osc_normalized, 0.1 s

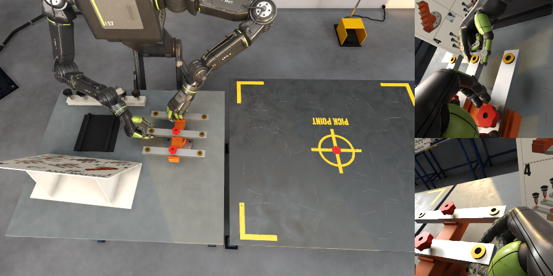R 431 107 81, 2 84 -54, 100 -3 -1, 13, tips 16 26 124, 17 65 125, 6 45 63, -10 43 56, -22 42 51. L 350 220 102, 1 1 -100, -65 76 0, 41, tips 15 -19 124, 24 -75 125, 6 -75 125, -10 -40 66, -21 -39 60. Base. Camera 897 385 965, -45 -4 -89, -5 100 -3

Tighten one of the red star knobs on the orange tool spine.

[0.000, 0.000, 0.000, 0.000, 0.000, 0.000, 0.99, 0.000, 0.000, 0.000, 0.000, 0.000, 0.000, 0.000, 0.000, 0.000, 0.000, 0.000, 0.000, 0.000, 0.000, 0.000, -0.009, 0.000, 0.000, 0.000, 0.000, 0.000, 0.30, -0.006, 0.026, 0.006, 0.000, 0.000, 0.000, 0.000, 0.000, 0.000, 0.000, 0.000, 0.000, 0.000, 0.000, 0.000, 0.000, 0.000, 0.000]
